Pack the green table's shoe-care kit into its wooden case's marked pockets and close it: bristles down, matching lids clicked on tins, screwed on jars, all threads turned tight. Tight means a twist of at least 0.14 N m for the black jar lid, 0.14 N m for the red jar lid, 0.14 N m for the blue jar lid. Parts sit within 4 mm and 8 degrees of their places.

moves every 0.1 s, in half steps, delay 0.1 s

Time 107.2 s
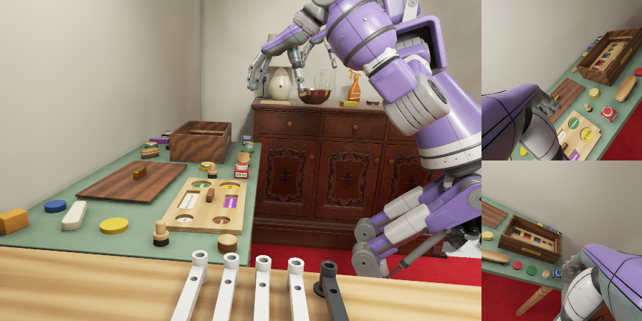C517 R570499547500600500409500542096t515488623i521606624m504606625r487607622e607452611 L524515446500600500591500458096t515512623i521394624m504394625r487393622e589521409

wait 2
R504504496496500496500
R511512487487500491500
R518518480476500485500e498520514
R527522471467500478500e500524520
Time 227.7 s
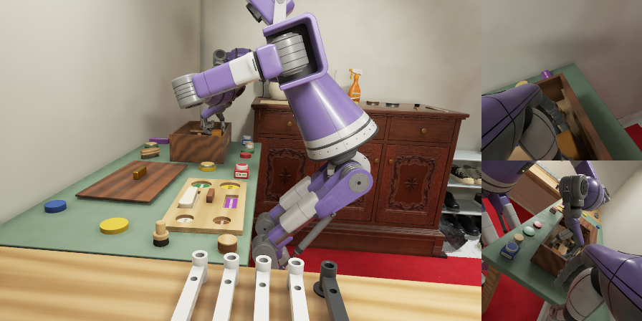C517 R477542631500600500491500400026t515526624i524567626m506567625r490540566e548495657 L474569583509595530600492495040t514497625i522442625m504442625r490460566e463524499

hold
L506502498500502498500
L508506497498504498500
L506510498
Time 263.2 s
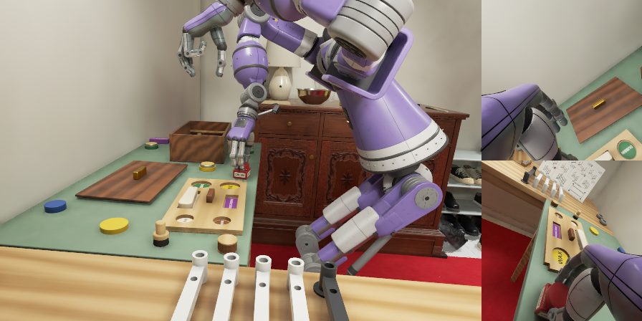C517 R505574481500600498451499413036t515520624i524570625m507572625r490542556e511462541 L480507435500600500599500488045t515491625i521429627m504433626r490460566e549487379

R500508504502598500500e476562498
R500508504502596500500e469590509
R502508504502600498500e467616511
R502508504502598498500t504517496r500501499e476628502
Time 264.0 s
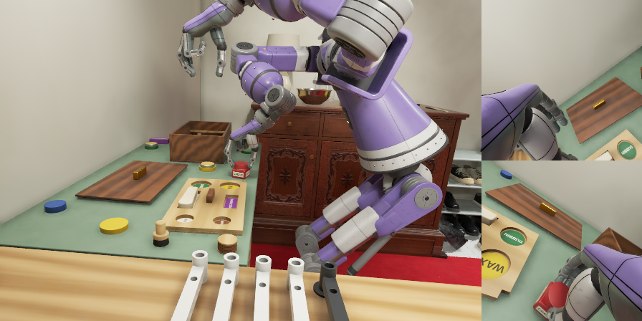C517 R504574482499600499405500532036t516520624i524570625m507571625r490543555e504500540 L480507435500600500599500488045t515491625i521429627m504433626r490460566e549487379

R504504504502558500500t501517497e514550477
R502504502502532500500
R502504500500512500500
hold
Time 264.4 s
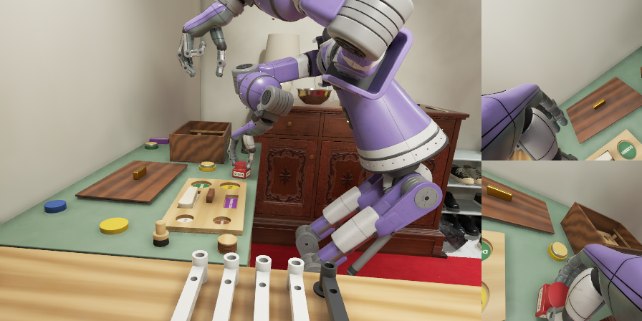C517 R505574482499600500427500569036t517520624i524571625m507571625r490543555e507514536 L480507435500600500599500488045t515491625i521429627m504433626r490460566e549487379

hold
Rt500513498i499493499m499495499
R500502502500498498500t500505500i500498500m500498500
Rt500499500i500501500m500501500
R500502500500500500500t500499500i500501500
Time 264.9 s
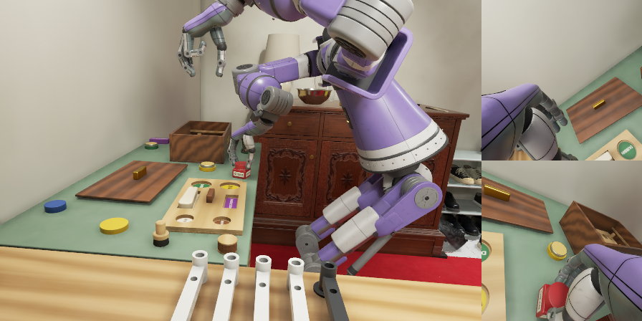C517 R505574482499600499428500569036t516520624i524571625m506572625r490543555e507514536 L480507435500600500599500488045t515491625i521429627m504433626r490460566e549487379

R502502500500502500500t500499500i500502500m500502500
R502498500500498500500t500498500i500502500m500503500
R500496500502482500500t500495500i500507500m500506500r500499502e497496510
R498496500500464500500m500506500r500499505e496500524
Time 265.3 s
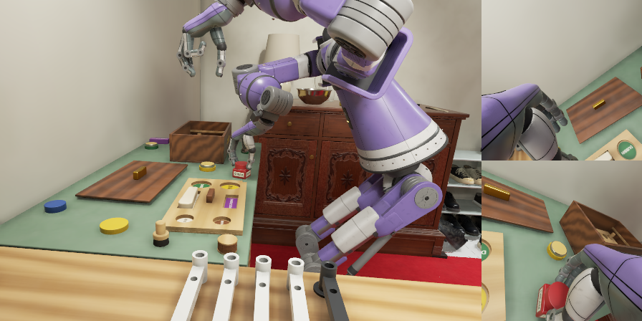C517 R505574482500600499427500568042t516517625i524574625m507575625r490543555e507514536 L480507435500600500599500488045t515491625i521429627m504433626r490460566e549487379

R500498500500440500500t499497500m500504500r500499505
R500498500500422500500r500499505
R500500500500412500500t499500500r500499505
R500500500500412500500r500499505e489452563
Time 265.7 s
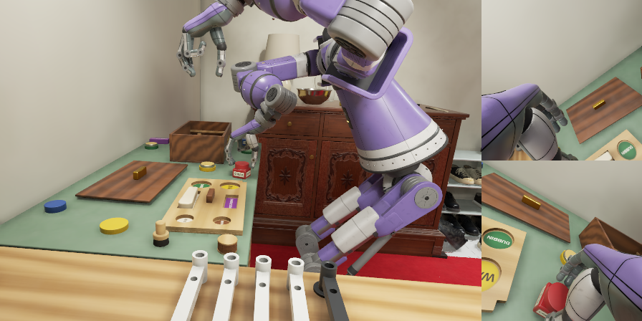C517 R505574482500600500406500535051t516513625i524579625m507580625r490542561e505511543 L480507435500600500599500488045t515491625i521429627m504433626r490460566e549487379

R500500500500412500500
R500498502500412500500e498450572
R500498502498412500500
R500500500498412498500e508452568
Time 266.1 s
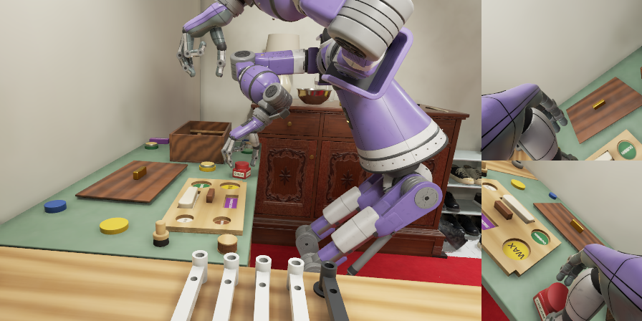C517 R505574482499600500404500472051t515513625i524579625m507580625r490541566e504501556 L480507435500600500599500488045t515491625i521429627m504433626r490460566e549487379

R498500500500410498500
R498498500500410500500e509438539
R500500500498410498500
R500500498498410498500e508406471
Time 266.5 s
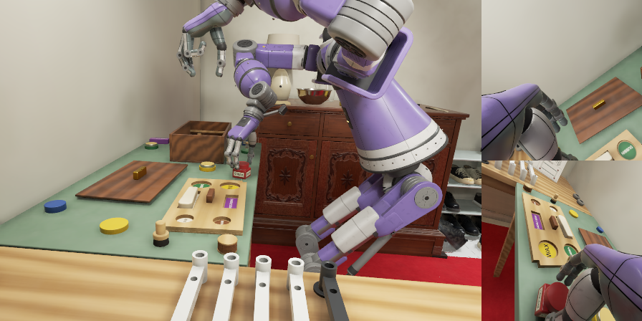C517 R505574482499600501439500420051t515513625i524579625m507580625r490541566e505490567 L480507435500600500599500488045t515491625i521429627m504433626r490460566e549487379

R498498498498412498500
R496498498500416500500
R494496498500432500500e519420392
R496498502500448500500e512462427
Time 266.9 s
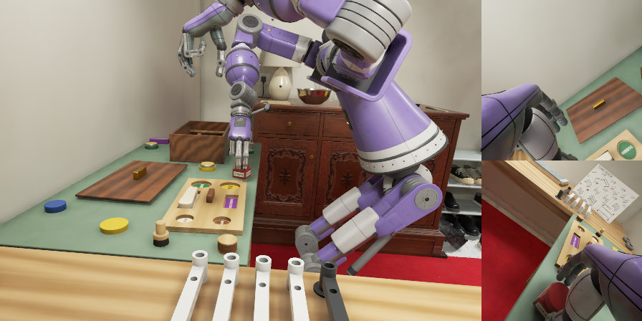C517 R505574482499600499499499400051t515514625i524579625m507580625r490541566e508470554 L480507435500600500599500488045t515491625i521429627m504433626r490460566e549488379

R500500502500472498500
R500502502502490498500
hold
hold
